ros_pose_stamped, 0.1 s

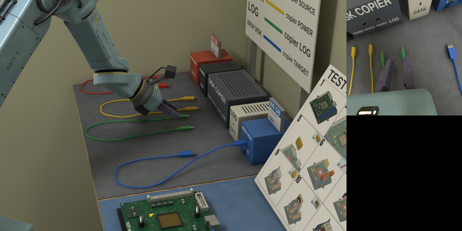R 589 -263 56, 38 -66 -64, -86 -51 1, 24. Camera -570 -725 723, 82 33 -47, 36 -93 -1
pose: {position: {x: 0.5887, y: -0.2629, z: 0.0560}, orientation: {x: 0.786, y: -0.449, z: 0.366, w: 0.214}}
gripper: {position: 0.0238}

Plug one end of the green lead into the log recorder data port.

pose: {position: {x: 0.5917, y: -0.2694, z: 0.0490}, orientation: {x: 0.786, y: -0.449, z: 0.366, w: 0.214}}
